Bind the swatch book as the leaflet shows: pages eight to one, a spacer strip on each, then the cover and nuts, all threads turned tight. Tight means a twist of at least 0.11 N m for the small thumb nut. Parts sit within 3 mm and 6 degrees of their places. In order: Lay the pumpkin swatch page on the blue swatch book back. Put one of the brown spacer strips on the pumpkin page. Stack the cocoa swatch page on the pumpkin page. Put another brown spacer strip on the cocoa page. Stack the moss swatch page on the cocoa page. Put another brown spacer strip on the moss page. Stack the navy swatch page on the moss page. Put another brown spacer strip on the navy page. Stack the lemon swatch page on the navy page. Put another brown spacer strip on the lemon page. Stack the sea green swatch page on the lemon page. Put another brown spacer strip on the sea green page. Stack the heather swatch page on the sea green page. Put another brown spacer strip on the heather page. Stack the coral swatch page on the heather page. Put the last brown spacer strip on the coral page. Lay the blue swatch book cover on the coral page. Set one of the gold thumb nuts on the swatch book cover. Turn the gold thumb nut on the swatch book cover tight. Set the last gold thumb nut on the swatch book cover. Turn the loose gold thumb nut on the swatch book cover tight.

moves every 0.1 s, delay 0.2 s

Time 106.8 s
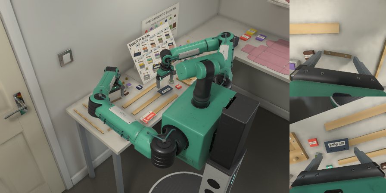C543 R531799606500600500423500436106e622726616 L450813581500600500418500443107e443737489

hold
hold
L499499498500501500489
hold
hold
hold
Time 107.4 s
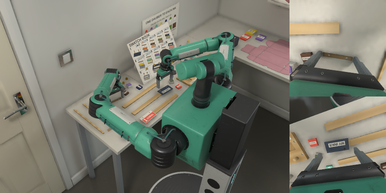C543 R531799606500600500423500436106e622726616 L450814581500600499418500443099e444737490

L501494499
L501484499500500500497
L501470498501499500500
L502457495500497500500
L506458483500496500500e490473486
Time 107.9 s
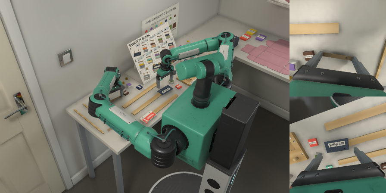C543 R531799606500600500423500436106e622726616 L450807581500600500418500443099e443733489

L513472464500496500500e480474472
L517484451500496500500
L518491447500496499500
L519496446500496499500
L520499446499496500500
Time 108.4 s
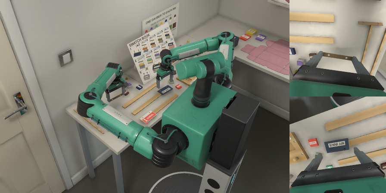C543 R531799606500600500423500436106e622725616 L457793562499600500423500437099e432720473

L520503446499496500500
L519506446499496499500e487495467
L519509447499496499500
L519511448499496499500
R500499499 L516510456500497499500
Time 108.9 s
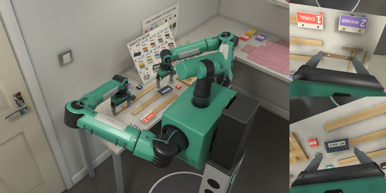C543 R531799606500600500423500436106e622725616 L468796530499600500428499430099e424716453

L512507467500498500500
L507505479499498500500
hold
L501500498
hold
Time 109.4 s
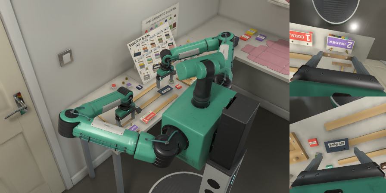C543 R531799606500600500423500436106e622725616 L472799518499600500431499428099e421717445

hold
L501500496
L503501493501501500500
L504502493
L503502494
L502503496
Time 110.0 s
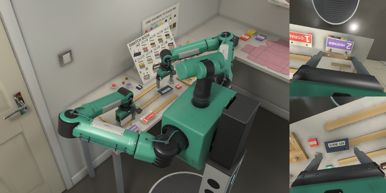C543 R531799606500600500423500436106e622725616 L473799517500600500430500429099e421718444

L501504498
L501504499
L500505499e500501502
L500507499e500501502
L500508499
